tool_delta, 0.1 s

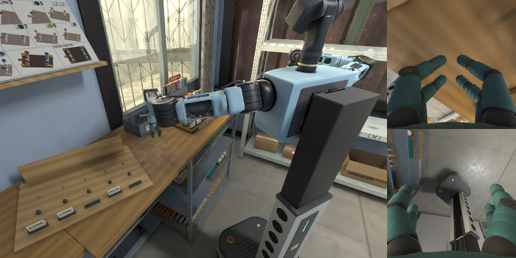R 552 406 1078, 0 100 0, 95 0 -32, 112, tips 19 -66 131, 19 66 131, -19 66 131, -19 -66 131. L -205 560 877, 0 100 -1, -28 1 96, 15, tips 19 16 131, 19 -15 131, -19 -16 131, -19 15 131. Base. Camera 676, 0 52 86, 100 0 0

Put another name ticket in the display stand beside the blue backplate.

R498500499500500500500i500500500m500500500r500500500 L501499500500500500500t500500500i500500500r500501500 B487543566
